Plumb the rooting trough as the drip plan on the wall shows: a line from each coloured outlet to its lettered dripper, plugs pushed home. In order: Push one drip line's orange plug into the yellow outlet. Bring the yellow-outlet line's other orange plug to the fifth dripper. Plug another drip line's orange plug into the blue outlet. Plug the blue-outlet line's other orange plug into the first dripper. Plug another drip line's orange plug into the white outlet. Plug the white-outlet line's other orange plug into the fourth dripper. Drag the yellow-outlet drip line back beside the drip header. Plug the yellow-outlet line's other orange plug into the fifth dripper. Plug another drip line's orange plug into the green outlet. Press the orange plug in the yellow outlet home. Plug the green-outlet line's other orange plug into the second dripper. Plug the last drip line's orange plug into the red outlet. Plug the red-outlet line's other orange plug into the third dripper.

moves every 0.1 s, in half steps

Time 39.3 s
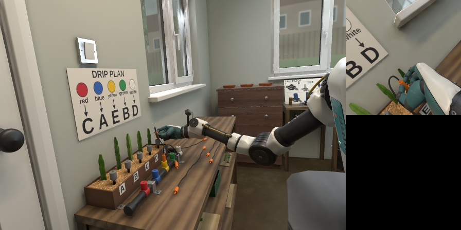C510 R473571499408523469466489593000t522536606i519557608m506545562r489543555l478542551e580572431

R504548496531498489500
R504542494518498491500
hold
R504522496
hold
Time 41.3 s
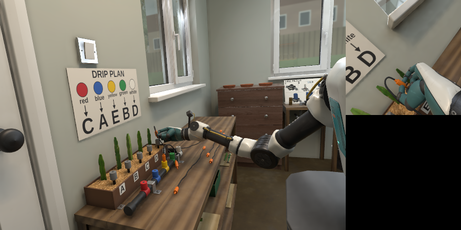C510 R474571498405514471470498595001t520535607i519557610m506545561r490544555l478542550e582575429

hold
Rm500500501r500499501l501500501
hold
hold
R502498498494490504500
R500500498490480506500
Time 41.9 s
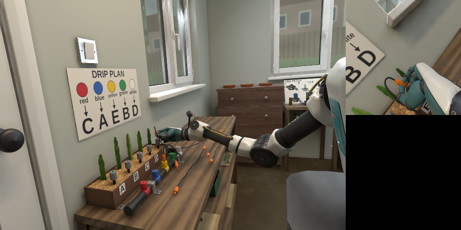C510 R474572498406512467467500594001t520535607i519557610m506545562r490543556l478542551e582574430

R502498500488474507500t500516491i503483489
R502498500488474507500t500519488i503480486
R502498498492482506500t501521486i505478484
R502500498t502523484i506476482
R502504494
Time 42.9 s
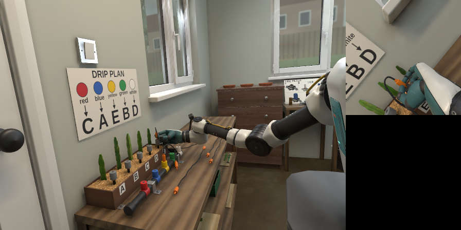C510 R474574498411505454454500589001t520535607i519557610m506545562r490544555l478542550e580566437

Rt501524484i506476482
Rt501526482i506474479l501500501
Rt502528479i507473476
hold
hold
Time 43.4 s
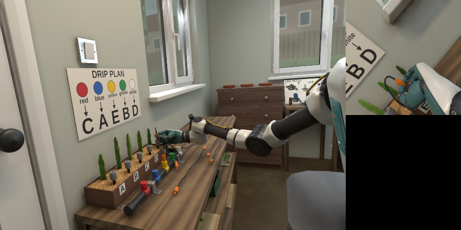C510 R474574498411505454454500589000t520536607i518557610m506545563r490544556l478542551e580566437

R504508496506492494500
R504510498513486489500
R504514500517484487500
R504514500515486487500
R504516498513490489500
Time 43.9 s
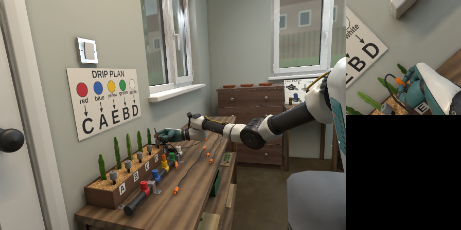C510 R474575498417516447445495583000t522536607i518557609m506545563r490544556l478542551e576560440

R506518498508492490500
R506518496504494494500
hold
R506518496
hold
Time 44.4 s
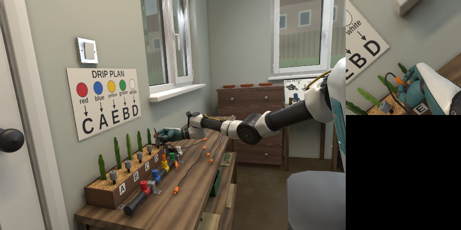C510 R474575498419519444442493581000t524536607i518557609m506545563r490544556l478542551e574555441

hold
R504508496500500498500t498526479i507472477
R502500496500500500500t497521485i505477484
R500498496t499508496i502491496
Rt500499500i500501500
Rt500497500i499503500
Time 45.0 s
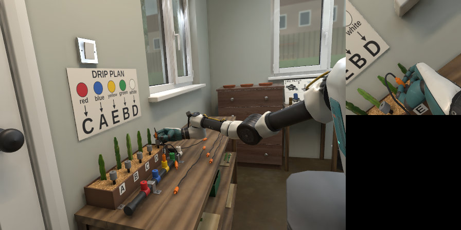C510 R474575499419519444442493581001t523535607i519557609m506545563r490544556l478542551e574556441

Rt500495501i499505499
Rt497490501i499511499m500499505r500498503l501498502
Rt495490501i499509499m500499506r500499503l500499503
Rt495497498i500504499m500500506r500499505l500498506
Rt497502498m500500506r500499503
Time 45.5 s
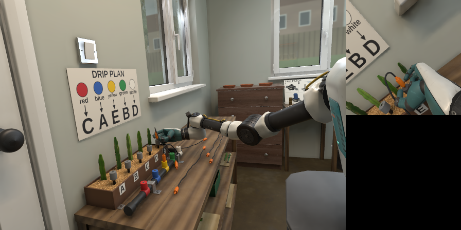C510 R473575498419519444442493581017t519524608i517568608m506544568r490542560l478540554e574556441

R504492494500506494500t498503499i500499500m500500505r500497504l500500502
R504486494501514486500m500499504r500498504l500500502
R502482492503522482500
R502478492503526482500m500500501
R500478492503526482500r500501501l501500501
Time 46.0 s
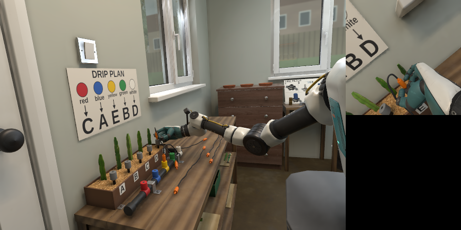C510 R474574498416529454452497588013t517527607i517567608m506543574r490540565l478539558e578566436

R500478494503526482500
R500482496503520486500
R502490498500512492500
hold
hold
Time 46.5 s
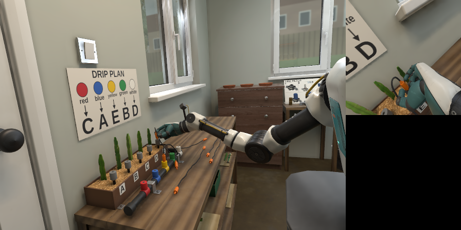C510 R474571499413537466464501593014t517527607i517567608m506544574r490540566l479540559e578570432

hold
R500496496
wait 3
R500494498
Rt500505500i500495500
hold
R500496496i501495500
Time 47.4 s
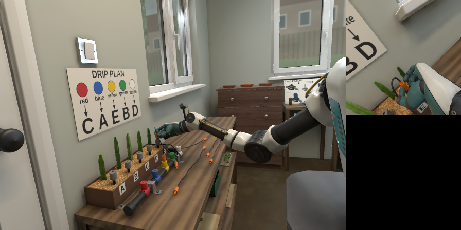C510 R473571499413537466464501593008t517530607i518564608m506544574r490540566l479540559e577570432

Ri501495500
Rt500501500i500495500
Rt500502500i500495500
Rt500503500
Rt501503498i501495497
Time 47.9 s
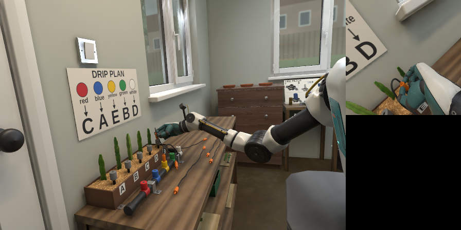C510 R473571499413537466464501593003t517533607i518558609m506544574r490540566l479540559e577570432

Rt502514492i503486491m500500497r500500498l500500498
Rt503523485i505478484r500500497
Rt504525483i506476481m500500497r500500497l501500497
Rt504526482i506475481m500500497r500500497
Ri506475480m500500497r500500497l501501498
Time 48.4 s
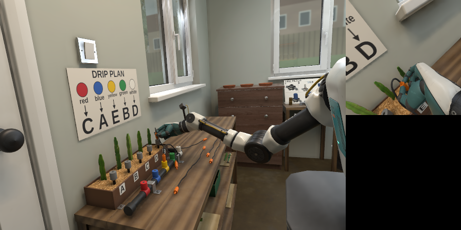C510 R473571499413537466464501593001t518534606i518558608m507544570r490540562l479540556e577570432

Rm500500497r500500497l500500498
Ri506474479m500500497r500500497l500500498
hold
Rm500500497r500501497l500501498
hold
